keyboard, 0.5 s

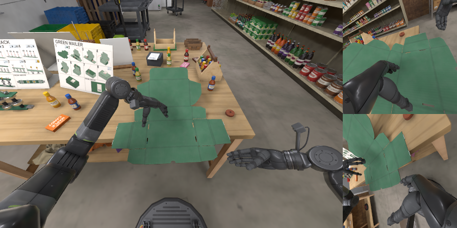R 245 460 180, -96 11 -25, -8 76 65, 96, tips 15 -12 123, 21 106 124, 4 106 125, -13 107 122, -28 104 102. L -76 461 376, 7 98 -16, -85 -2 -53, 96, tips 15 12 123, 21 -106 124, 4 -107 125, -13 -107 122, -28 -105 102. Base. Head 0 46. Camera 1379, 0 75 67, 100 0 0

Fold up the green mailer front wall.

R> a44 f55 s1 k7 e7 j2 L> d66 f52 w6 i8 e17 j4
